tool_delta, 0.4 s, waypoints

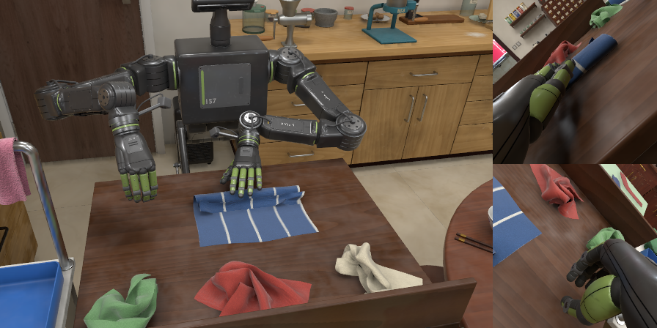R -220 607 819, 0 100 -1, 46 0 -89, 20, tips 15 29 124, 21 64 125, 4 64 125, -13 65 122, -27 67 109. L -8 735 975, -3 88 -47, 7 47 88, 30, tips 55 -104 74, 27 -144 96, 4 -154 102, -18 -145 98, -40 -123 85. Base. Camera 1496, 1 54 84, 100 -1 0

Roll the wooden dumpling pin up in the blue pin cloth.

R500500500t500500500i500500500m500501500r500500500l499499500 L497493506500500500499t500500500i500502503m500500500r500500501l500500500 B500500500
